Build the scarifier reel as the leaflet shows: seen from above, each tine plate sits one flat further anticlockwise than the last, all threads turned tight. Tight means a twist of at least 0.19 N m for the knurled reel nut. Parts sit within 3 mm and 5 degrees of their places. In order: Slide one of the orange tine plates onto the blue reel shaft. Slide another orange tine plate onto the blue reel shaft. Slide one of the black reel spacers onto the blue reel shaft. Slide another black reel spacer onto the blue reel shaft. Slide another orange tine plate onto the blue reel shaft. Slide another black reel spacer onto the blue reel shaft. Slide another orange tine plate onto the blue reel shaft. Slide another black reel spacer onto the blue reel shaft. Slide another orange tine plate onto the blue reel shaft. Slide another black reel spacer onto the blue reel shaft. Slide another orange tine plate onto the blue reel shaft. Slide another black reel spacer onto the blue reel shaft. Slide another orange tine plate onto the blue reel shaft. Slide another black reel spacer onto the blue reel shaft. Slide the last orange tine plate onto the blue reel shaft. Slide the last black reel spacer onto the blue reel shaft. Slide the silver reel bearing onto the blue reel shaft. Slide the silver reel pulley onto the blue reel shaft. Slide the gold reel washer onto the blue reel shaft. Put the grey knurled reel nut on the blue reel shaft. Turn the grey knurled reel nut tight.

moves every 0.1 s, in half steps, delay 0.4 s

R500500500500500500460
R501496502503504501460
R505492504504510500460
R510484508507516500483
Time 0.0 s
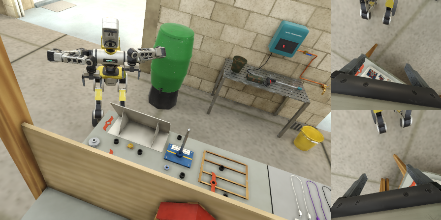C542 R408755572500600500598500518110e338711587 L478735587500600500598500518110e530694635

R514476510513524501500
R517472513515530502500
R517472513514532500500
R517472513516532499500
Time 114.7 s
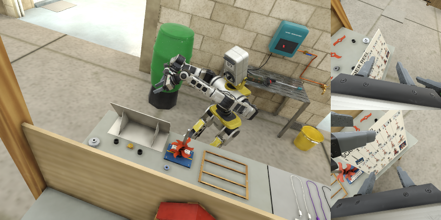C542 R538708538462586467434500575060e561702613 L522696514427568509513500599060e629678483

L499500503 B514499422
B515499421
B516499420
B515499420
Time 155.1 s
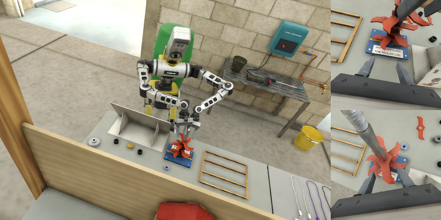C542 R581754469512587451403500477061e510713528 L596775487476568431406500533060e663707561

R495494518
R489486540
R478478563500498500500
R467474582
R449472584500498500500
R433474578498496501500
R419478563498492501500
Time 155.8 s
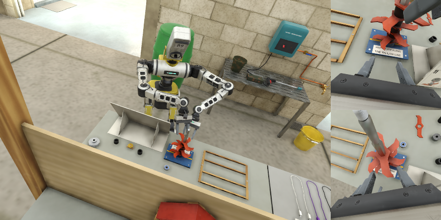C542 R579752475512586451403500476061e507713527 L596775487476568431406500533060e663707561

R408482549500492500500
R401486538500492500500
R398488533497490499500
R397490532497490499500
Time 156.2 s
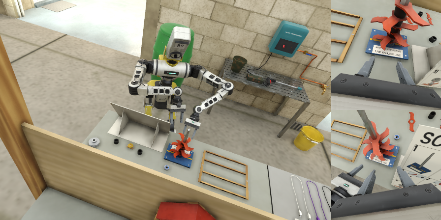C542 R567746493514586450404500473061e492711527 L596775487476568431406500533060e663707561

R397490532497490499500
R398488529498488501500
R398488529500488500500
R399488531499490498500
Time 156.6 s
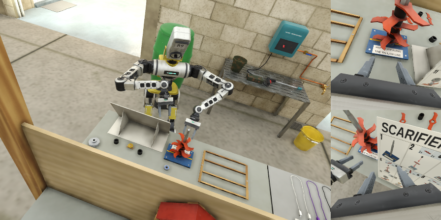C542 R546742501518584449406500467061e469711533 L596775487476568431406500533060e663707561

R399488531497490499500
R399488531497490499500
R399488531497490499500
R398488529497492499500
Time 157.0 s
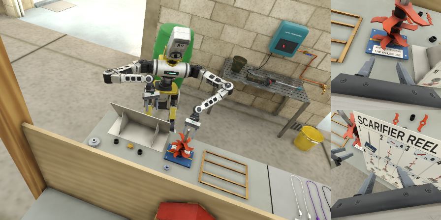C542 R523740508523583450409500459061e445712549 L596775487476568431406500533060e663707561

R399488531499490498500
R398488529499490498500e484486636
R397488527496490498500e498496624
R396496523496488498500
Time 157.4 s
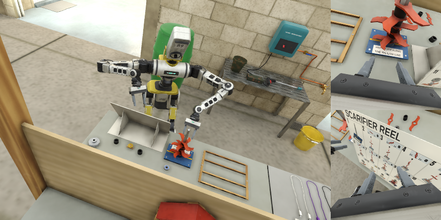C542 R501737516528582449412500452061e428711577 L596775487476568431406500533060e663707561

R395504514496484498500
R398518500494482499500
R406530486494478499500
R418546467495476496500
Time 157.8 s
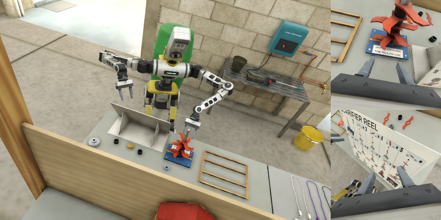C542 R478734522533580450416501445061e424708607 L596775487476568431406500533060e663707561

R433558450494476494500
R453566440493476497500
R469570432493476497500
R482574426495476496500
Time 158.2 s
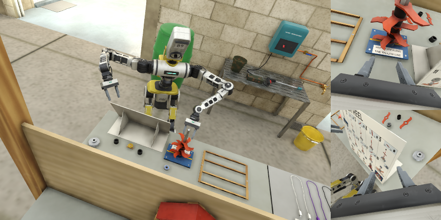C542 R457739521543577452425500434061e426708619 L596775487476568431406500533060e663707561

R488574425495478496500
R500572425495480496500
R513570423497482495500
R535562424498484497500
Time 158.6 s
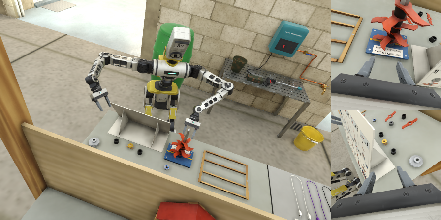C542 R447754508554573458439500421061e424710605 L596775487476568431406500533060e663707561

R556552427496488498500
R575538439497494499500e531516429
R587528447500498500500e529508444
R586518456
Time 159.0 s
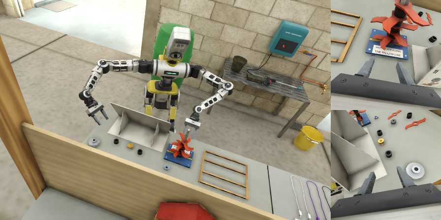C542 R448770491563569465451501413061e427714581 L596775487476568431406500533060e663707561

R575518465
R547522477
R521524489
R505516497
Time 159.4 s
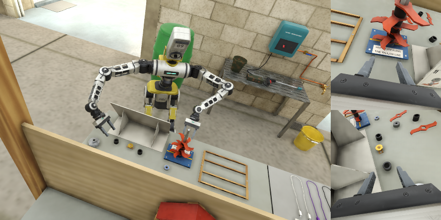C542 R464778477566568468456500410061e434718565 L596775487476568431406500533060e663707561

hold
hold
hold
R499510498
